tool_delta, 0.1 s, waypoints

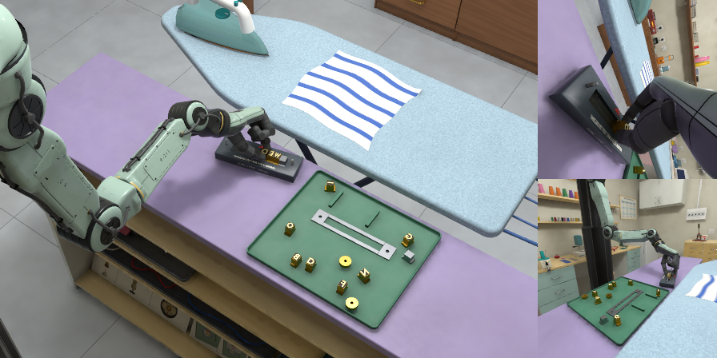R -21 1360 1243, 53 83 -18, 44 -8 90, 4, tips 21 40 148, 22 71 150, 8 54 76, -14 51 67. Camera 1408, -1 76 65, 100 1 0

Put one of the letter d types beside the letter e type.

R499500502500500500496t503517495i502482493m500500500r500500500
